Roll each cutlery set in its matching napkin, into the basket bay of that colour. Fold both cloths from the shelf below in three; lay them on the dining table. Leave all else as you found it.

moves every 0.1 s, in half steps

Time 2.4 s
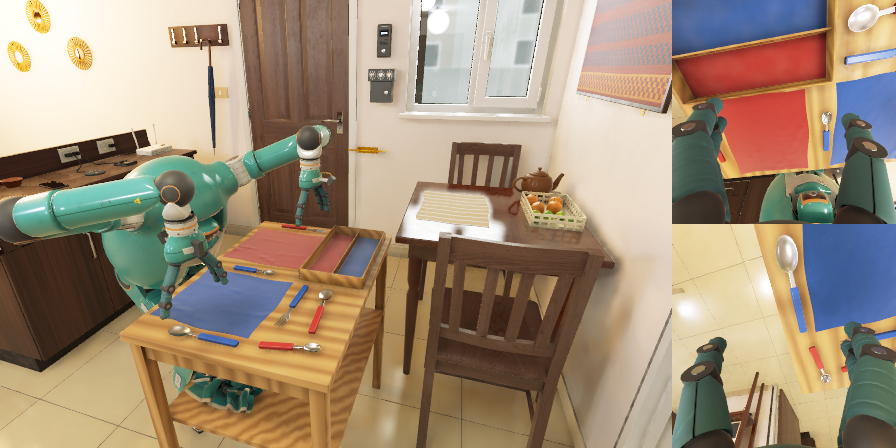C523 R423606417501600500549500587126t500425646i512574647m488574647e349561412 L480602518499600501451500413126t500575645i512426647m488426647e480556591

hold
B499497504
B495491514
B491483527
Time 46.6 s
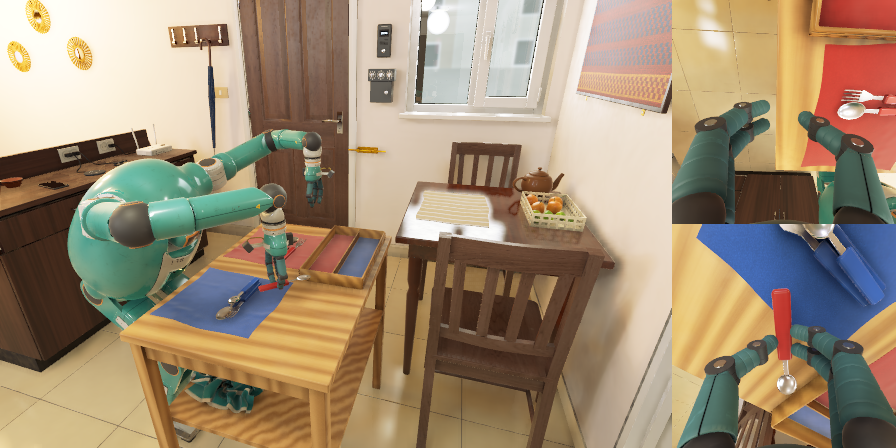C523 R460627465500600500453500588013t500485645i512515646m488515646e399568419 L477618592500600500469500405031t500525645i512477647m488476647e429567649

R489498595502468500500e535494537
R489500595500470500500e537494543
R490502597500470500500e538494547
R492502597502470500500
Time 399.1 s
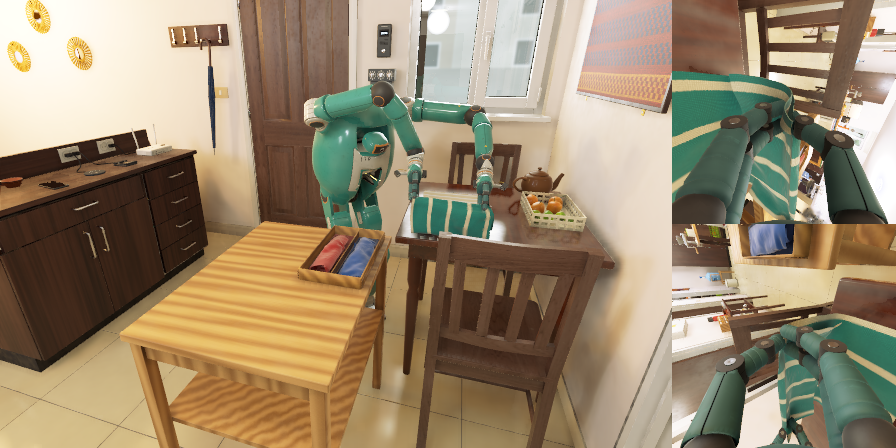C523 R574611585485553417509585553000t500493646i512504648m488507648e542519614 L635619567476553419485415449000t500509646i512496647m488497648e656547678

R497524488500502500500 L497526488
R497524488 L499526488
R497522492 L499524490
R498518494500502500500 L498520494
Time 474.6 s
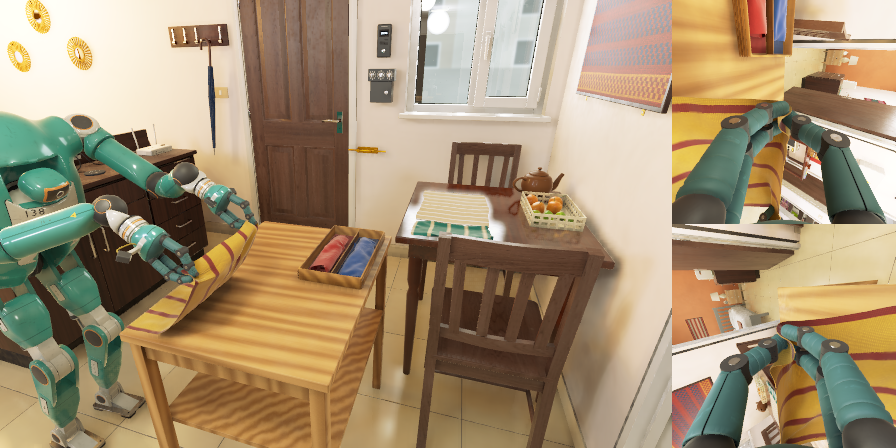C523 R418600428580553472450585518000t500495647i512505647m488504648e300582422 L438598490580553472550415483000t500506646i512497646m488497648e344589560

R488500503 L490500505 B506500500
R488500503 L488500505 B507500500
R486500503 L486500505 B507500499
R484500505 L485500507 B508500499
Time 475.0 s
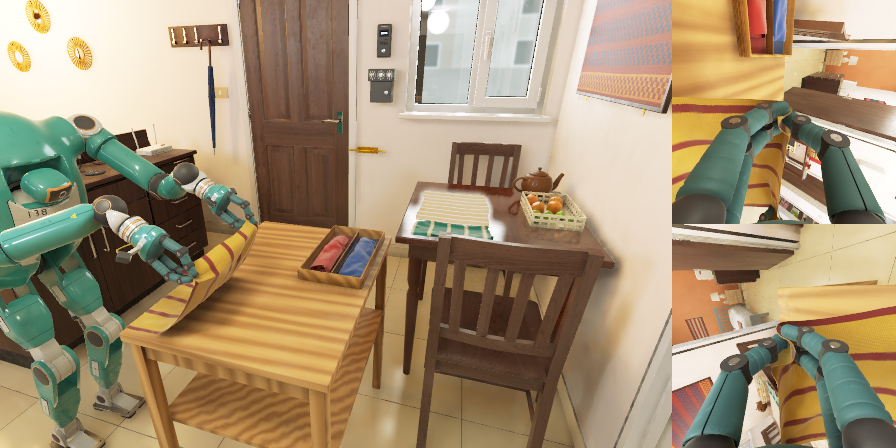C523 R418600428580553472450585518000t500495647i512505647m488504648e301584420 L438598490580553472550415483000t500506646i512497646m488497648e346591561

R483500507 L483500507 B509500500
R483500507 L483500507 B510500500
R483500507 L481502508 B511500500
R479500508 L479502508 B511500500
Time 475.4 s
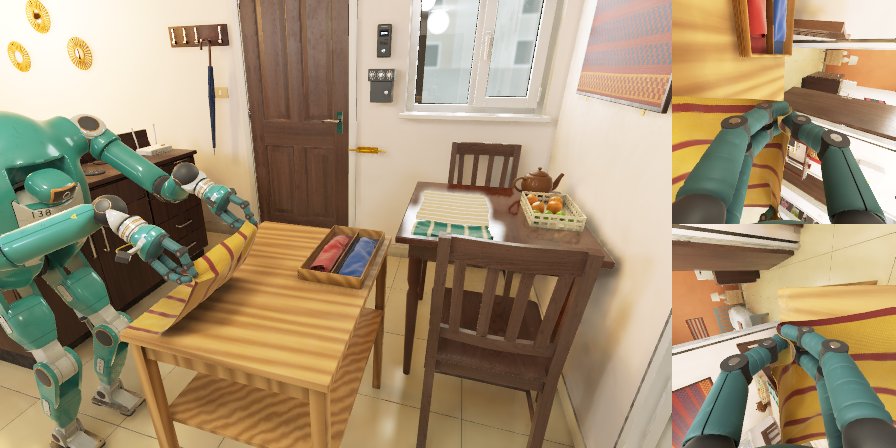C523 R418599428580553472450585518000t500495647i512505647m488504648e303586417 L438598490580553472550415483000t500506646i512497646m488497648e349594562

R477502508e486516497 L479500510 B512500500
R477500508 L475500510 B513500499
R477500510 L475500510 B513500499
R475500510 L475502510 B514500500
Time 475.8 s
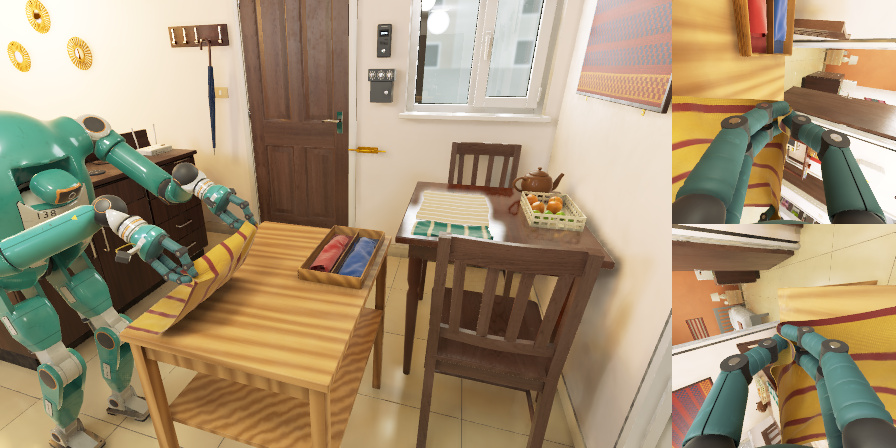C523 R418600427580553472450585518000t500495647i512505647m488504648e305589414 L437598490580553471550415483000t500506646i512497646m488497648e352597563

R473500510 L473500510 B515500500
R473502510 L473500510e487516509 B515500499
R473502510 L473502512e485518509 B515500499
R469500512 L471500512 B516501500
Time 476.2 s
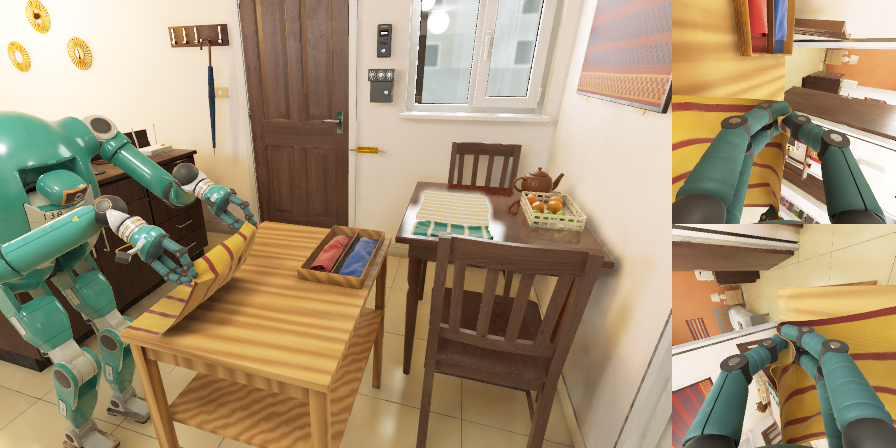C523 R418600427580553472450585518000t500495647i512505647m488504648e307591410 L437598490580553471550415483000t500506646i512497646m488497648e356600563

R471498512 L471500512 B516501500
R471500512 L471500512 B516500499
R469502510 L469502510 B517500499
R469500510 L467500511 B517500500
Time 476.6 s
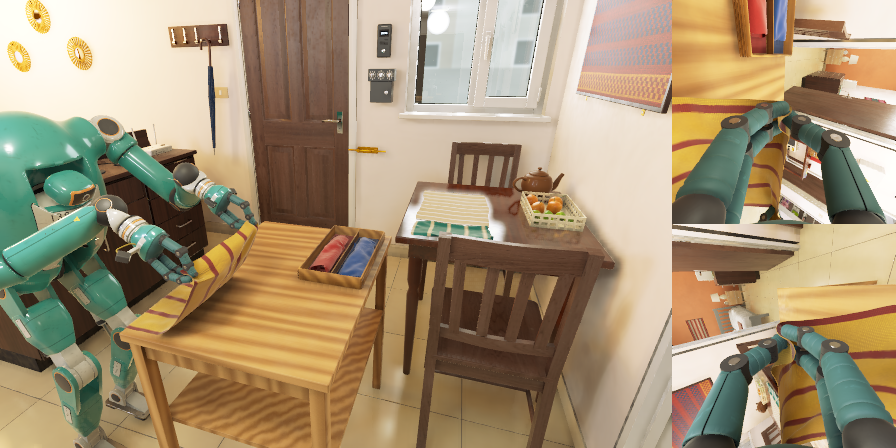C523 R417600428580553471450585518000t500495647i512505647m488504648e311593406 L438598490580553471550415483000t500506646i512497646m488497648e360603564

R471500512 L469502512 B517500500
R469500512 L469500512 B517500499
R469500510e482514497 L469500512 B517500499
R469500510e482514499 L469500512 B517500500
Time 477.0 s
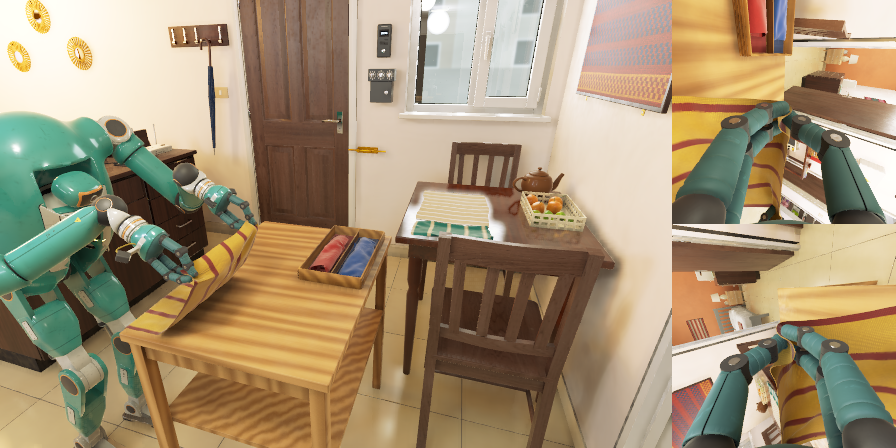C523 R418600427580553471450585518000t500495647i512505647m488504648e314595403 L438598490580553471550415483000t500506646i512497646m488497648e365606565

R469500512500498500500e484512497 L469500512e482514505 B517500500
R469500512 L469500512500498500500 B516500499
R469502512 L469502512 B516500499
R471498512 L469500512 B516500500
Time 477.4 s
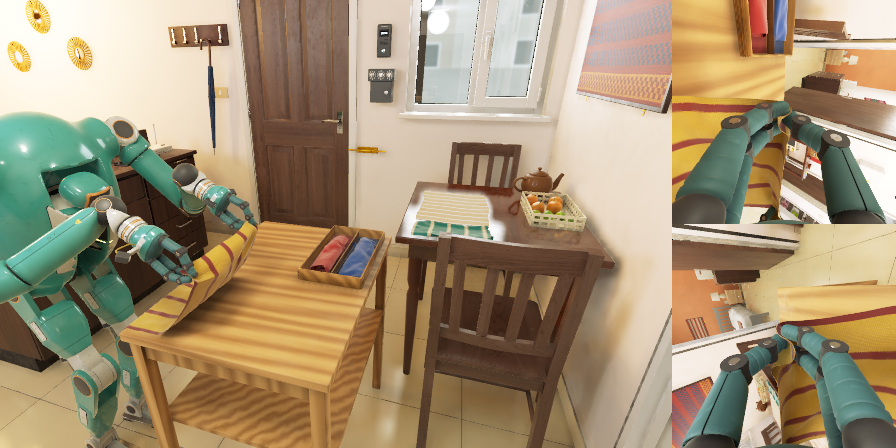C523 R417600428580553472450585518000t500495647i512505647m488504648e317598399 L437598490580553471550415483000t500506646i512497646m488497648e368609564

R471500510 L471500512 B516500500
R473500510 L473502510 B516500499
R473500510 L473500510 B515500499
R473500510 L473500510 B514501500
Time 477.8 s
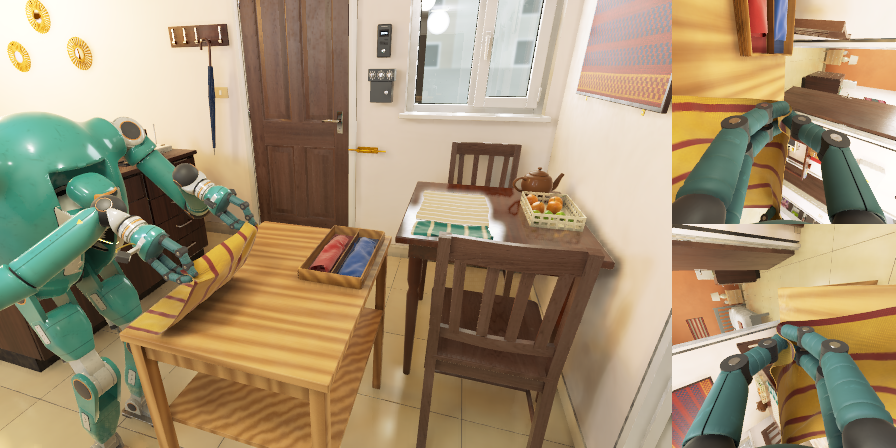C523 R418600427580553472450585518000t500495647i512505647m488504648e321599396 L438598490580553471550415483000t500506646i512497646m488497648e372611564

R473500510 L473500510 B514501500
R475500510 L475500512 B514500500
R479500508 L477500510e486510503 B513500500
R479500508 L477502508 B512500499
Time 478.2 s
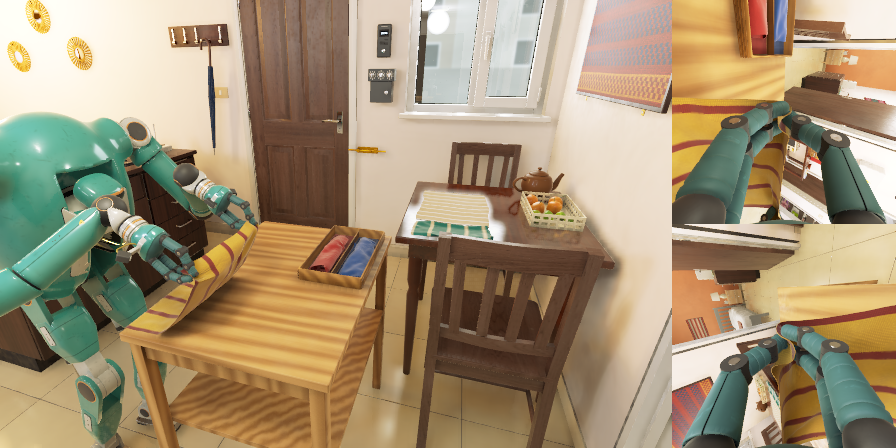C523 R418600428580553472450585518000t500495647i512505647m488504648e324600394 L438598490580553471550415483000t500506646i512497646m488497648e376612564

R479500510 L479500508 B511500499
R479500508 L481500508 B511500500
R482500505 L483502507 B510500500
R484500505 L483500507 B509500500
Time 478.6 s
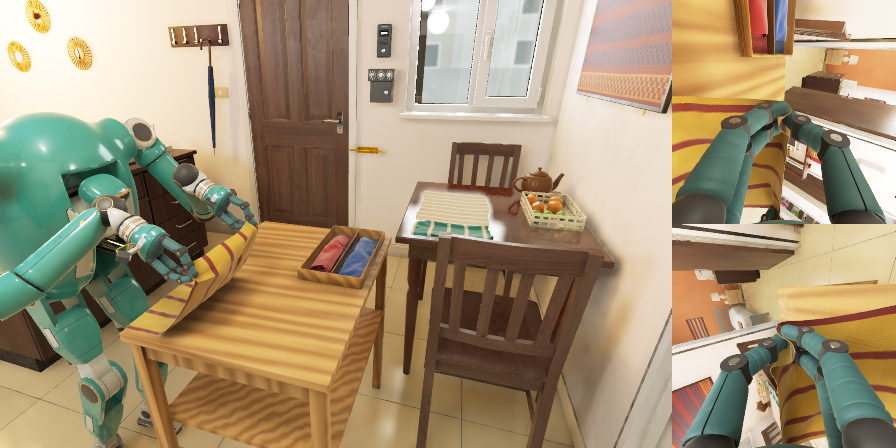C523 R418600428580553472450585518000t500495647i512505647m488504648e327601393 L438598490580553471550415483000t500506646i512497646m488497648e378614563

R485500507 L485498507 B508500500
R485500507 L486498505 B508500500
R486500505e492508505 L488500505 B507500499
R490500503 L490502503 B506500499
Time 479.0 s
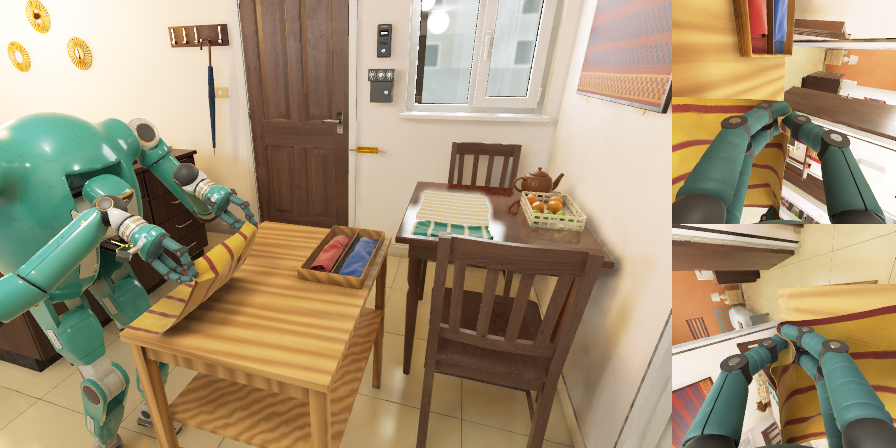C523 R418600428580553472450585518000t500495647i512505647m488504648e329603392 L438598490580553471550415483000t500506646i512497646m488497648e380614563

R492498503 L490500503 B505500500
R492500503 L490500503 B504500500
R494500502 L494500502
R496500502 L498500502 B502500500
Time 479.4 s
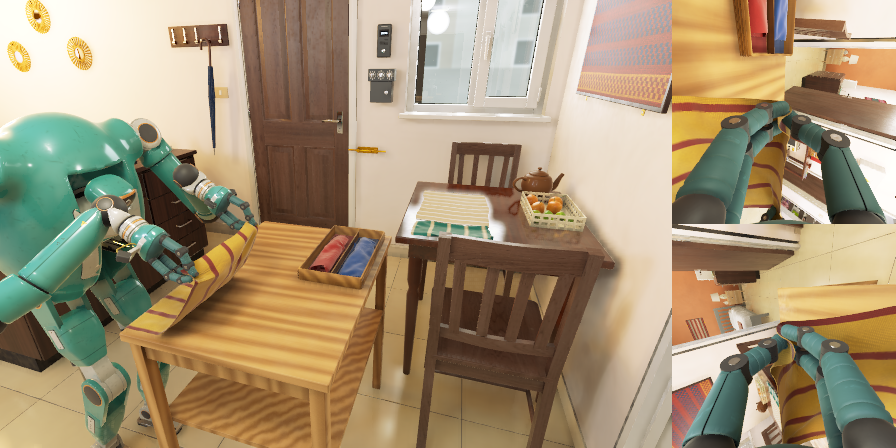C523 R418600427580553472450585518000t500495647i512505647m488504648e330603391 L438598490580553471550415483000t500506646i512497646m488497648e381615563

L498500502
hold
hold
L498498500
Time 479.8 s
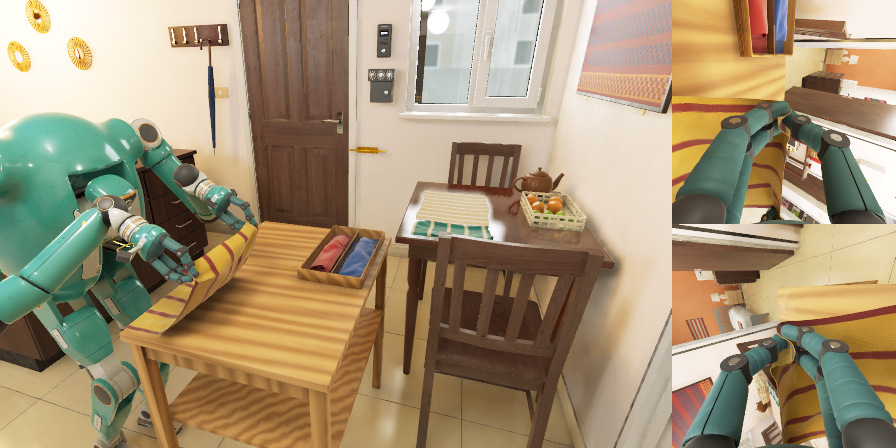C523 R418600428580553472450585518000t500495647i512505647m488504648e330603391 L438598490580553471550415483000t500506646i512497646m488497648e381615563

hold
hold
hold
R504502500 L504502500
R508502497 L508504497
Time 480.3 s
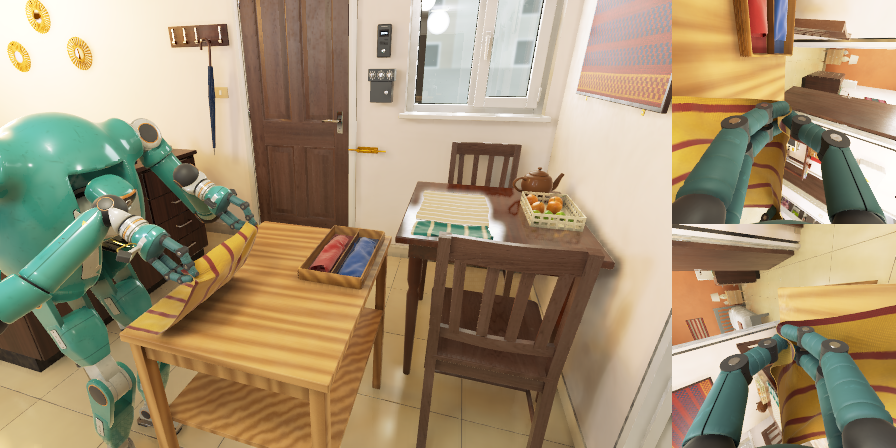C523 R418600428580553472450585518000t500495647i512505647m488504648e330603391 L438598490580553471550415483000t500506646i512497646m488497648e381615563

R516506495 L516506495
R521508490 L523510492
R527512490 L527514490
R529514490 L529518490
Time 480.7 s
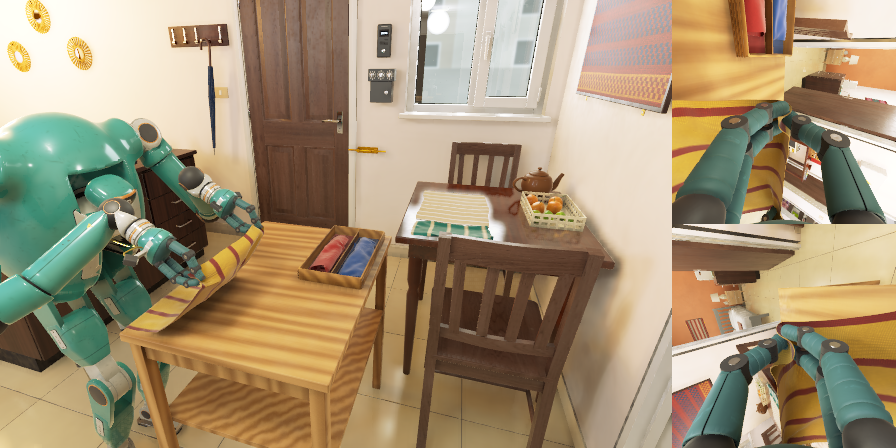C523 R423602426580553472450585518000t500495647i512505647m488504648e331603391 L442600488580553471550415483000t500506646i512497646m488497648e382614563

R529518490 L529520490
R529518490 L529520492
R527520490 L529522492
R527522490 L527522490
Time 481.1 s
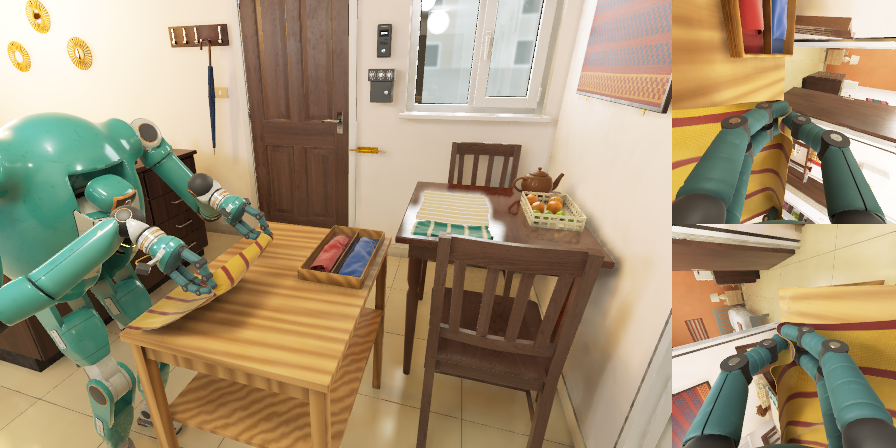C523 R429606424580553472450585518000t500495647i512505647m488504648e332602392 L449605486580553471550415483000t500506646i512497646m488497648e383613563

R525524492 L525524490e498502494
R523526492 L523526492
R521528492 L522530494
R519528492 L522530494
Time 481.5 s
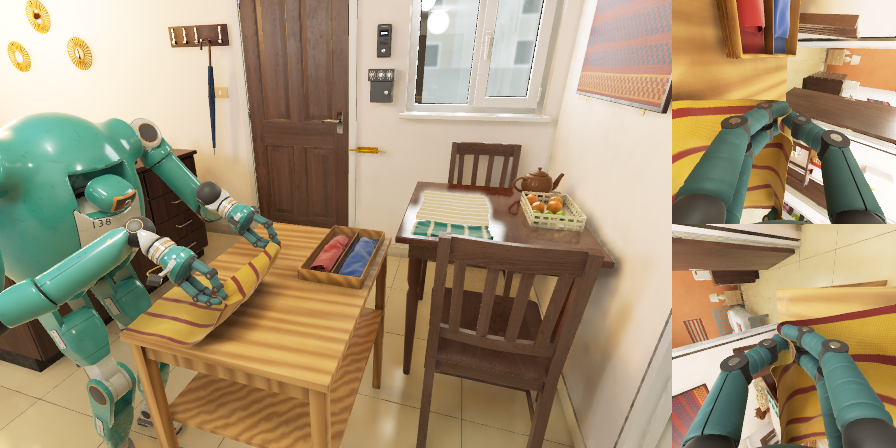C523 R435611422580553472450585518000t500495647i512505647m488504648e333602392 L454611484580553471550415483000t500506646i512497646m488497648e383614562

R518526495 L520528494
R514524495 L514524495
R510516497 L510516497
R504510500 L506510498
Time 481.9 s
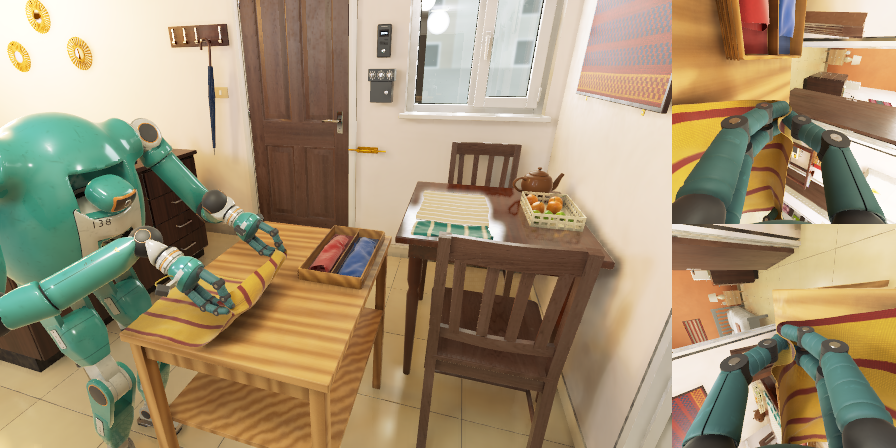C523 R438616421580553472450585518000t500495647i512505647m488504648e333603393 L458616483580553471550415483000t500506646i512497646m488497648e383614562

R502504498
L500502500
hold
hold
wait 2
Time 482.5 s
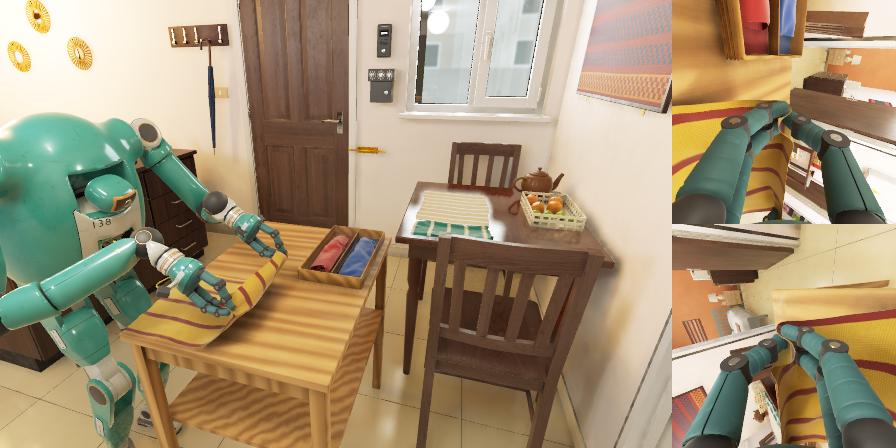C523 R438617421580553472450585518000t500495647i512505647m488504648e333603393 L458617483580553471550415483000t500506646i512497646m488497648e383614562

R496500500 L496500502
R492502503 L492502503
R486506503498500500500 L486506503
R480508504e484512503 L478510506502498500500
